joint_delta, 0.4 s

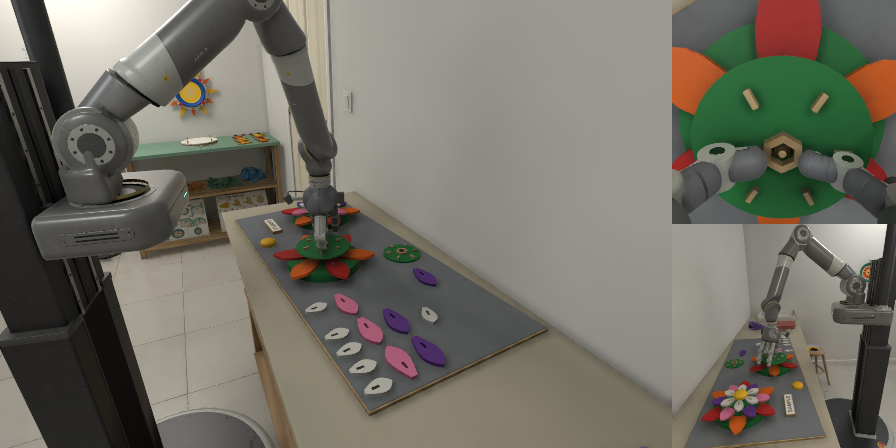R joints -10 45 21 114 -43 31 -28, 488 228 79, 1 0 -100, 23 97 1, 23, tips 0 -25 159, 30 103 172, 0 21 160, -30 103 172. Torso joints 860. Base. Camera 362 -762 563, 15 91 -39, 98 -18 -3

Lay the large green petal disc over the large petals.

R494513492495497490507485t500503498i500500500m500495498r500500500 B500500500
